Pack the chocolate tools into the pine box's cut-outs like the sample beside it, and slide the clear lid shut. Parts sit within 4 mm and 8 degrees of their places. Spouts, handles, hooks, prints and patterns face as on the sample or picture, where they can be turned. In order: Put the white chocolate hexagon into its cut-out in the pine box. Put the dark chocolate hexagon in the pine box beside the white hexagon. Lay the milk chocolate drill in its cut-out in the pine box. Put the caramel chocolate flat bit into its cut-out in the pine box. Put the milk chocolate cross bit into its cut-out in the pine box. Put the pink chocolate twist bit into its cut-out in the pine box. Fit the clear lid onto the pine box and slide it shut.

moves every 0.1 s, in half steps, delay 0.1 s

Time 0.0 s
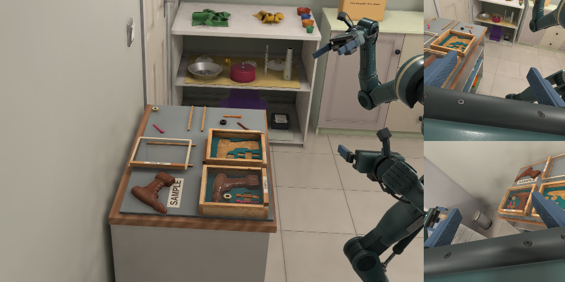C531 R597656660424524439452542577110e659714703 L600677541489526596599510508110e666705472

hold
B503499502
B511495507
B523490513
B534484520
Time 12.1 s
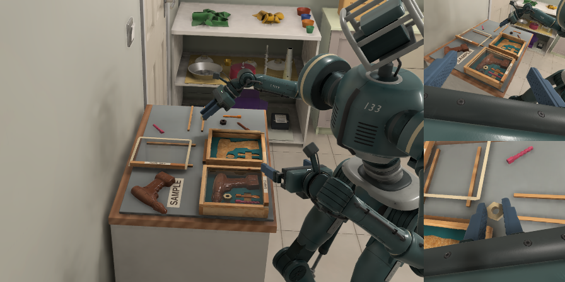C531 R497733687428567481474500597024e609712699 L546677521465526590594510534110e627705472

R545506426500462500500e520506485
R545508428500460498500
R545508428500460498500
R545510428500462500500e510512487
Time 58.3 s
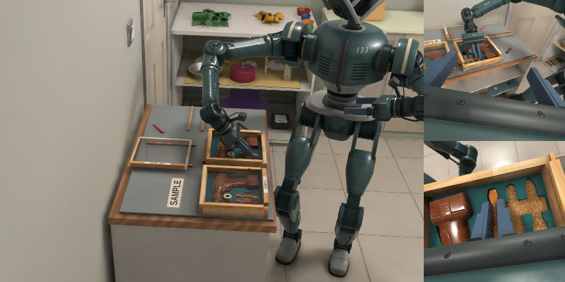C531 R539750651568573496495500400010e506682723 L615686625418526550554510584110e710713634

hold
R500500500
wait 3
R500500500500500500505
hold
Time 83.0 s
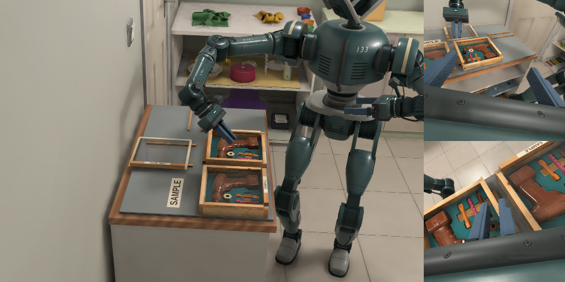C531 R517723629567566466454501411014e507673717 L615686625418526550554510584110e710713634

R450472472500540500500
R454478474500540500500
R457482477498538498500e494486519
R459486481498538498500e495482521
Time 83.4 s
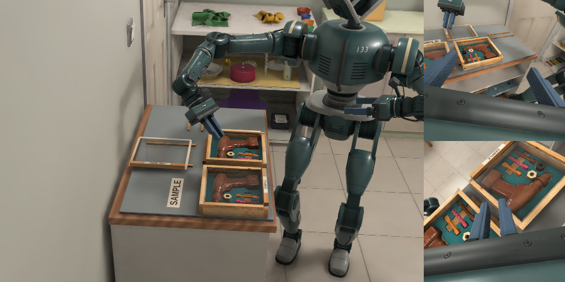C531 R507717623554566448431500428014e506671721 L615686625418526550554510584110e710713634

R460486483500540500500e495482525
R462488485500540500500
R464490484498538500500
R464492486498538500500
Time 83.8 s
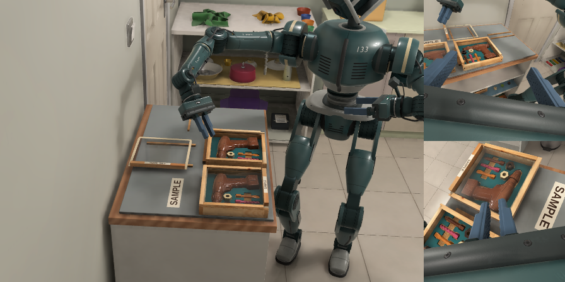C531 R498715620538565434413500451014e505668725 L615686625418526550554510584110e710713634

R464494486500540500500
R466496488500540498500
R467496490498538498500
R467498490498538500500
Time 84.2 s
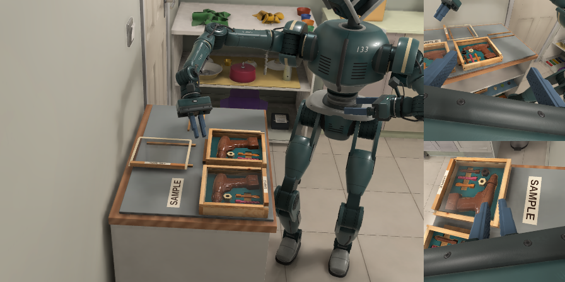C531 R492713617520565426403500474014e505665727 L615686625418526550554510584110e710713634

R468498490500540500500e504478501
R471498492500540500500e504482498
R469502492500538500500e507480491
R469502492500538500500e510474485
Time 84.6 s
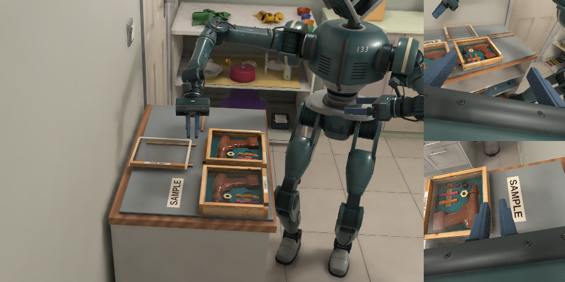C531 R485713615498564423400500502014e506661728 L615686625418526550554510584110e710713634

R471502494500540500500e512472480
R471504496498540500500e511476478
R471506498498540498500e509488479
R471508498500540498500e505504479
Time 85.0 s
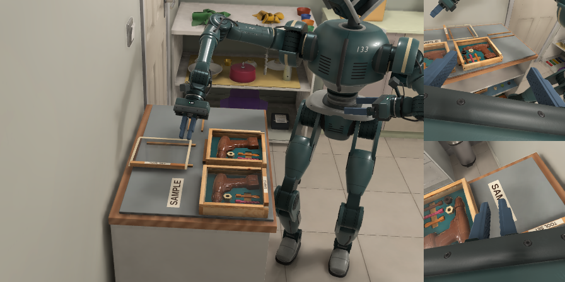C531 R478714614474563427406500533014e508656723 L615686625418526550554510584110e710713634

R472510500498540500500e500520482
R474510499498540502500e498530482
R474512503498540500500e499530478
R474516505500540500500e503528475
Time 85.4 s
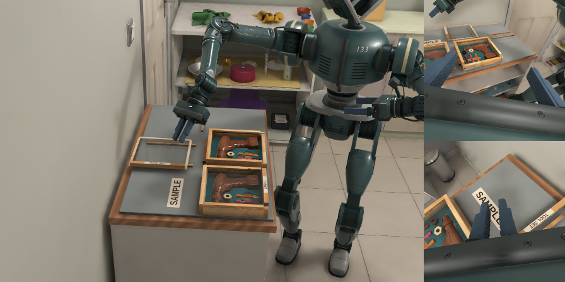C531 R473715614456563435417500556014e508659720 L615686625418526550554510584110e710713634

R475518507500540500500e508518469
R477520507500540500500
R479522511498540502500
R481526512500540502500
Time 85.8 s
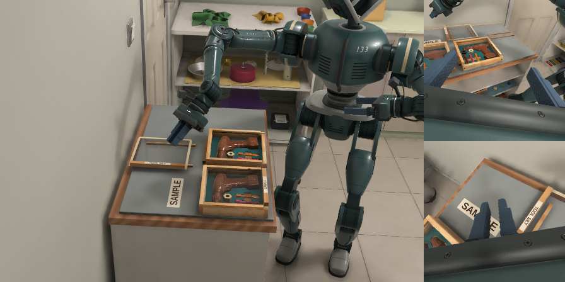C531 R467719615437562453440500580014e511664712 L615686625418526550554510584110e710713634

R482528514500538500500
R484532516500538500500
R484536520500540502500
R487538522500540502500
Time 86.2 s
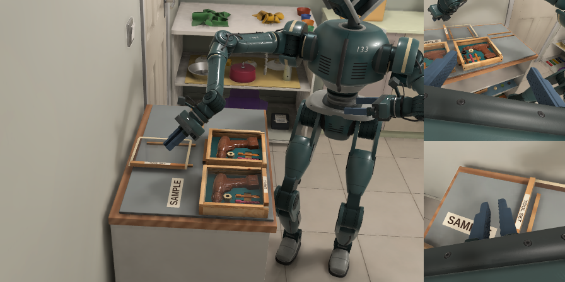C531 R463726619426561473465500594014e515668703 L615686625418526550554510584110e710713634

R487540526500538500500
R490544530500538500500
R492546531500536502500
R495540527500530502500
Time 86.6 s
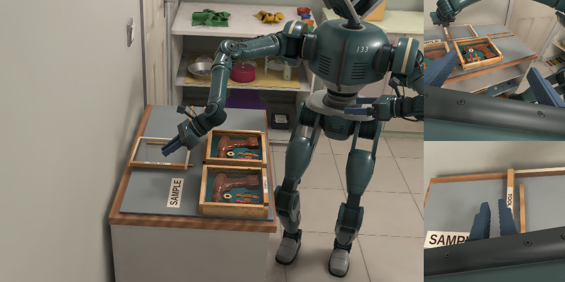C531 R461735625421561495493500600014e519676696 L615686625418526550554510584110e710713634

R497530521500524500500
R498520514500514500500
R499510506500506500500
R500502502
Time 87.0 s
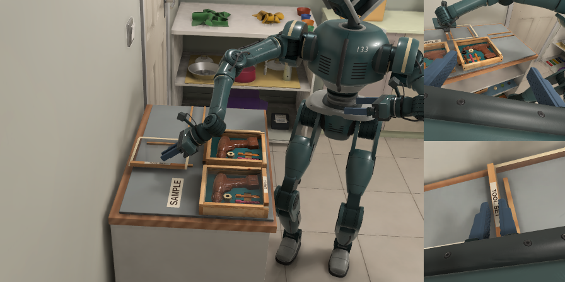C531 R460740629420560506508500600014e522680693 L615686624418526550554510584110e710713634

hold
hold
hold
R486504500500500500514
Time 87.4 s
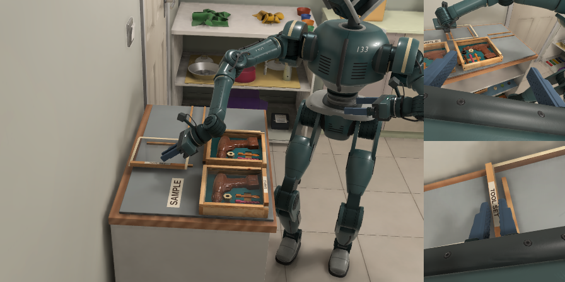C531 R460740629421560506508500600014e522680693 L615686625418526550554510584110e710713634

R474512499
R469522498500498500500
R476528499
R484528500
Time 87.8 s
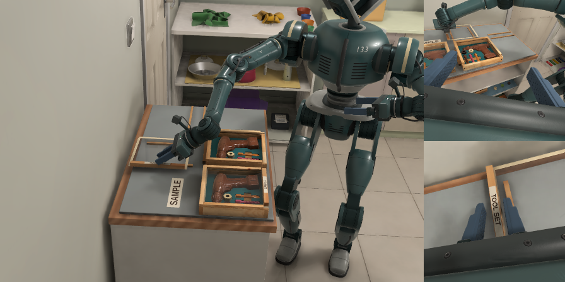C531 R455744629421560506508500600028e524684691 L615686625418526550554510584110e710713634

R492524499
R498514500
R500504500
hold
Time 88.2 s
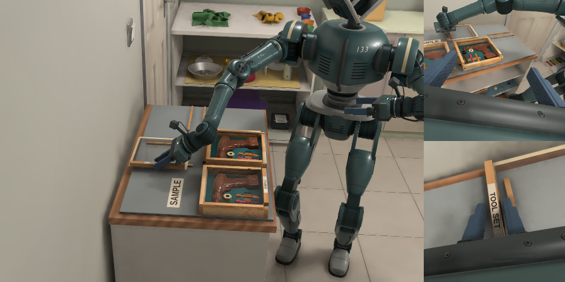C531 R454748629421560506507500600028e526687690 L615686624418526550554510584110e710713634

hold
R502500500500500500478
hold
hold
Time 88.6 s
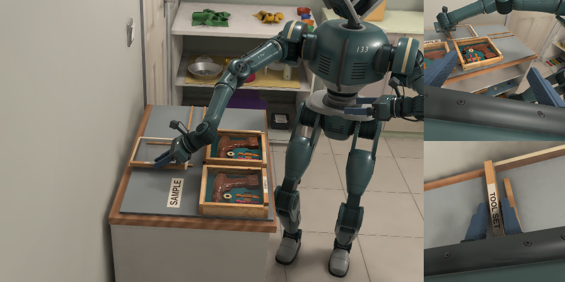C531 R454748629420560506507500600018e525687690 L615686625418526550554510584110e710713634

R498500500
R498498500
R500488500
R500474500
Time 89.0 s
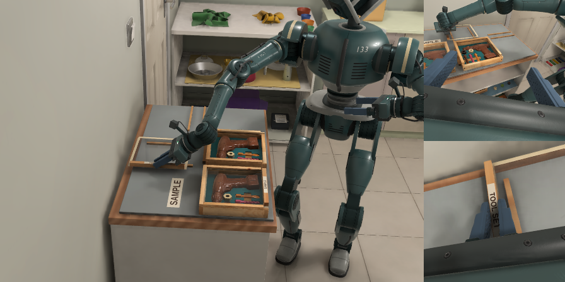C531 R454747629421560506507500600013e525687690 L615686624418526550554510584110e710713634

R502452502
R509438505
R524430513e472436530 Le500500500
R541436523502500500500e471430538
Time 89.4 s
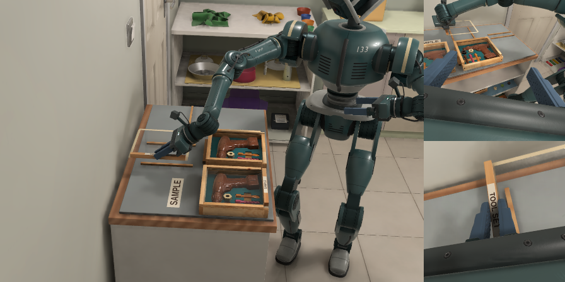C531 R455737629420560506507501600013e522680693 L615686624418526550554510584110e710713634

R556458531e471446544
R563482534e477464539
R554496529
R537498520
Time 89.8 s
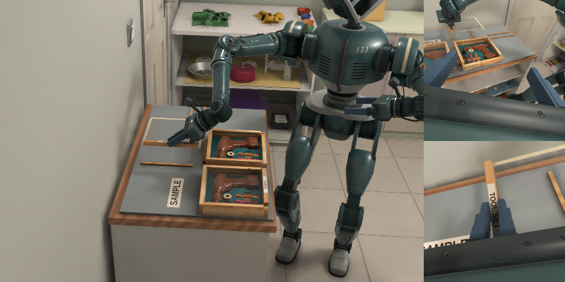C531 R468729636420560505507500600013e515668702 L615686625418526550554510584110e710713634

R519500510
hold
hold
hold
B500500499
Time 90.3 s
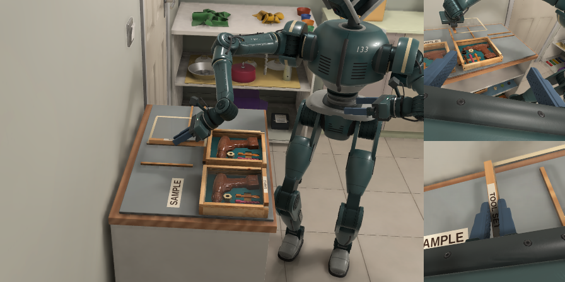C531 R470729637421560506508500600013e515667703 L615686625418526550554510584110e710713634

B499504493
B497510482
B495517469
B493523457
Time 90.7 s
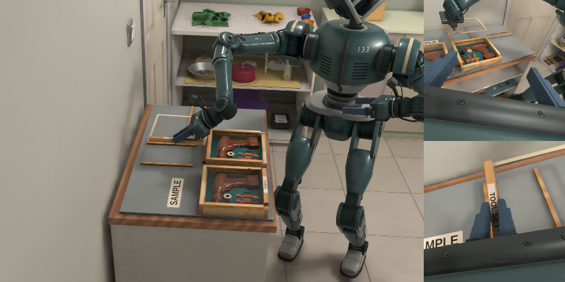C531 R470730645421561510512500599013e517667709 L614686625420526554558510581110e709713630

B492528447
B491532440
B490534436
B490536434
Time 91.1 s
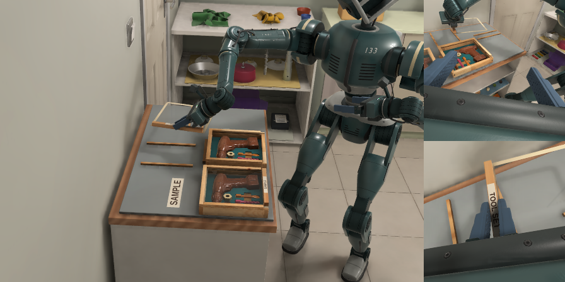C531 R471730673424561523529500596013e528667728 L609686629431526567571510570110e704713617

B491535434
B491533438
B492529445
B493525453
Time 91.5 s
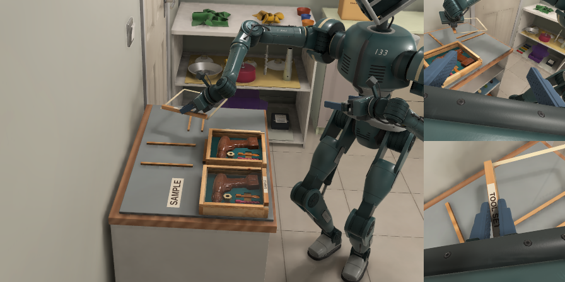C531 R477730702429560536546500589013e544667745 L605686633444526579583510555110e696713605

B495519464
B496512477
B498505490
hold
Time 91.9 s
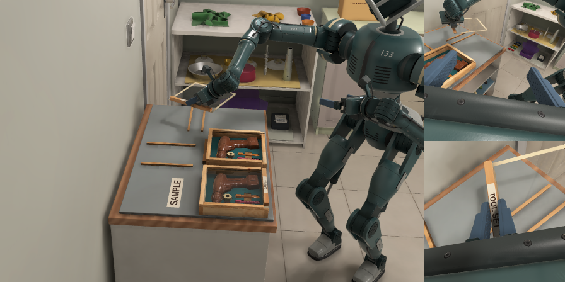C531 R481729713432560542553500585013e551667751 L604686635450526583587510549110e693713600

hold
hold
hold
R510498487500494500500
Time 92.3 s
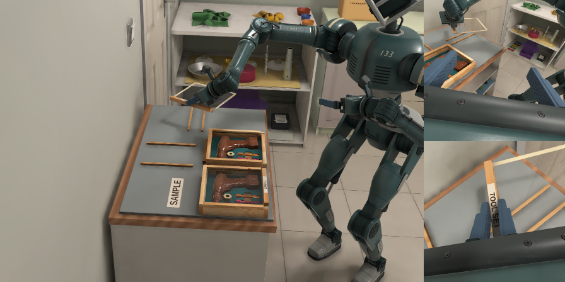C531 R481730713432560542553500585013e551667751 L604686635450526583587510549110e692713600

R523498471500486500500
R537496455502478500500
R549494441502470500500
R560494432500464500500
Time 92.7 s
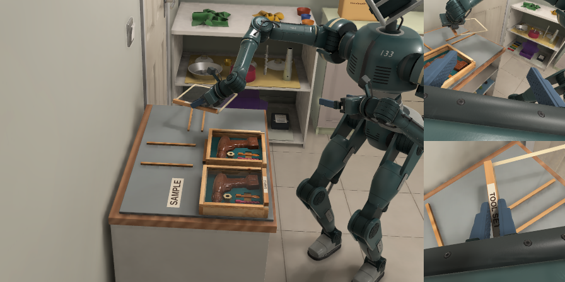C531 R487729706428560534542500591013e551666752 L604686635450526583587510549110e693713600

R564496431500462500500
R568498433500462500500e503482496
R570498435500462500500
R573498438500462500500
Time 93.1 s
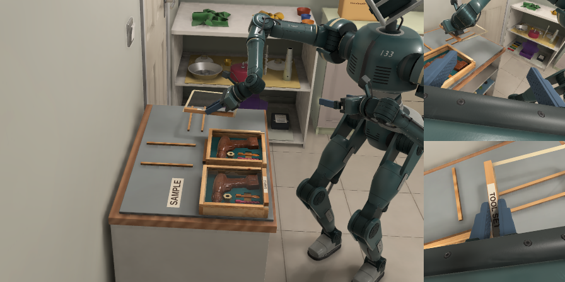C531 R500729691421560512515500599013e551663752 L604686635450526583587510549110e693713600

R575498440502462500500
R575500442502464498500e503490490
R578500444500464498500e503490490
R580502450500462500500e503492490
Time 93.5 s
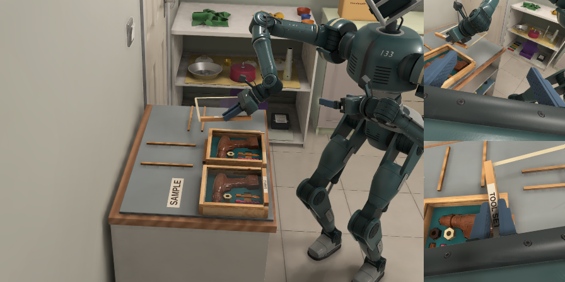C531 R516728678421561490488500599013e552661751 L604686635450526583587510549110e692713600

R583502451500462500500e502494488
R581504454500462500500e502496488
R583504455500462500500e502496486
R584504459500462500500e502498486
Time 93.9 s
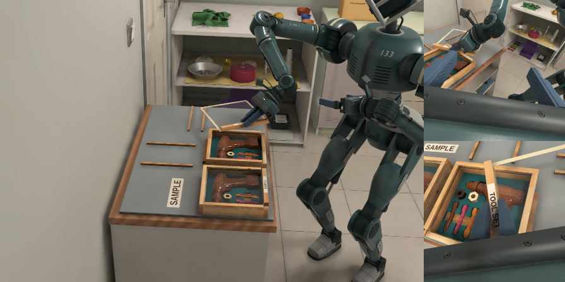C531 R534729668427561468460501592013e553660748 L604686635450526583587510549110e692713600

R586504461500462500500e502498484
R584506463500462500500e504500481
R584506465500462500500e504498481
R587508467500462500500e503502479
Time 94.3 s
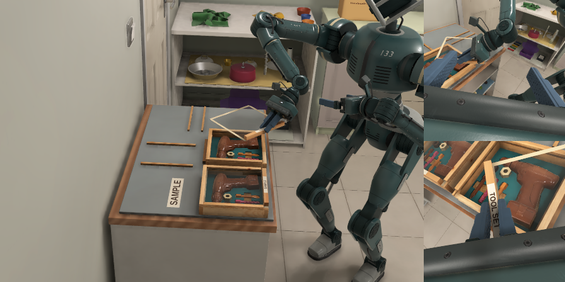C531 R552730659439561449436501577013e553660745 L604686635450526583587510549110e693713600

R587508471500462500500e505504475
R587508473500462500500e505504475
R586508475500462500500e505506477
R586510475500462500500e505508475
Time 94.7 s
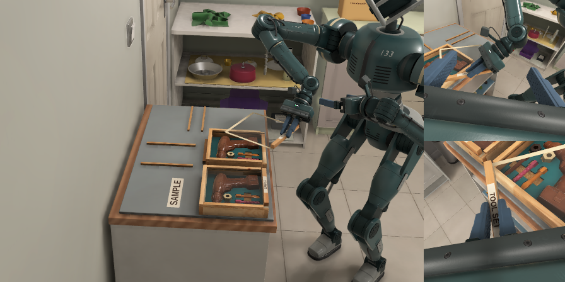C531 R570732653456561434417501556013e554660740 L604686635450526583587510549110e693713600

R586510477500462500500
R586510479500462502500e501528480
R584512481500462500500e500536484
R580512482500464500500e498540486
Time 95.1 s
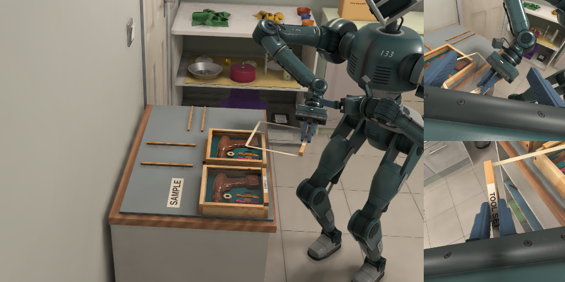C531 R589735648476561424405501531013e555664735 L604686635450526583587510549110e693713600

R575510485500466500500e500536486
R557508489500474500500e501532490
R539504491500482500500e500530496
R520502496500490500500e498522502
